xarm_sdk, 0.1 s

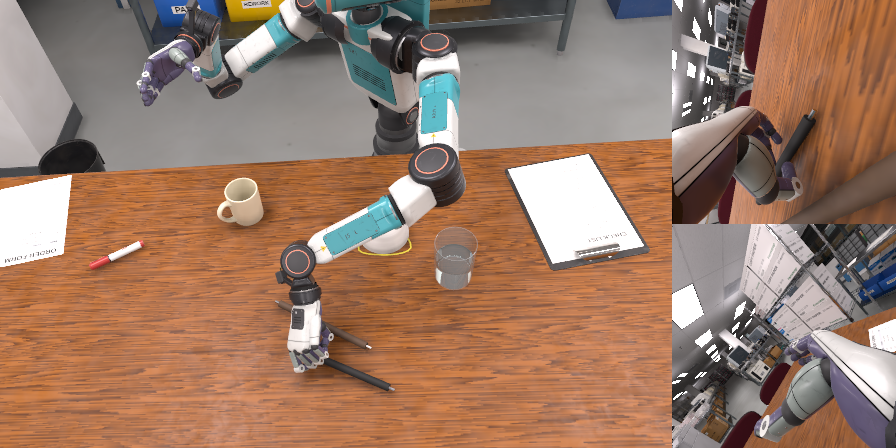R 584 -85 390, 41 91 -4, 91 -41 2, 93, tips 15 -10 122, 21 103 119, 4 105 123, -13 105 119, -28 101 98. L 695 429 10, -17 47 -87, -94 -33 0, 14, tips 17 -25 104, 17 -71 105, 7 -36 86, -9 -31 78, -18 -32 70. Camera 994 935 1165, -38 -50 -78, -71 69 -10
right.set_servo_cartesian([584.1, -85.4, 390.2, 149.0, -87.3, 97.0])
right.set_gripper_position(850)
right.move_thumb(14.8, -9.7, 122.0)
right.move_index(21.3, 103.4, 119.1)
right.move_middle(3.9, 105.1, 122.9)
right.move_ring(-12.6, 105.4, 119.5)
right.move_little(-28.4, 101.5, 98.4)
left.set_servo_cartesian([694.5, 428.8, 10.1, 180.0, 30.0, -70.8])
left.set_gripper_position(129)
left.move_thumb(17.4, -24.5, 104.1)
left.move_index(17.1, -70.9, 105.1)
left.move_middle(6.6, -36.4, 86.3)
left.move_ring(-8.7, -31.1, 78.3)
left.move_little(-18.2, -32.4, 70.2)

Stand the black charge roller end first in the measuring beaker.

right.set_servo_cartesian([584.1, -84.8, 390.2, 148.7, -87.3, 97.4])
left.set_servo_cartesian([694.4, 429.6, 0.3, 180.0, 29.9, -70.8])
left.move_thumb(17.1, -25.0, 103.7)
left.move_index(17.0, -71.1, 105.1)
left.move_middle(6.6, -36.5, 86.4)
left.move_ring(-8.8, -31.0, 77.8)
left.move_little(-18.2, -31.9, 71.2)
